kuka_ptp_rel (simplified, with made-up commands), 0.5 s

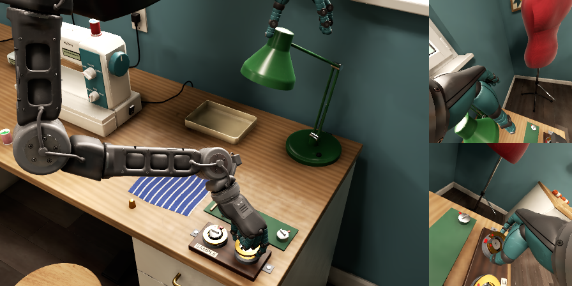R joints 4 26 -53 92 -19 -60 77, 402 -131 51, 0 -1 -100, 98 -20 1, 36, tips 15 10 125, 15 78 125, 6 44 63, -10 43 56. L joints 107 28 -99 135 68 -103 150, 393 49 514, 18 -21 -96, -76 -65 0, 96, tips 15 12 123, 21 -106 124, 4 -106 125, -13 -107 122. Torso joints 563. Base. Camera 716 -788 917, -42 67 -62, 85 53 0

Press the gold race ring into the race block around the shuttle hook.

R: PTP_REL {A1 -0.06, A2 -0.67, A3 0.32, A4 -0.84, A5 -0.33, A6 -0.27, A7 0.84}
R: GRIP(21.4)
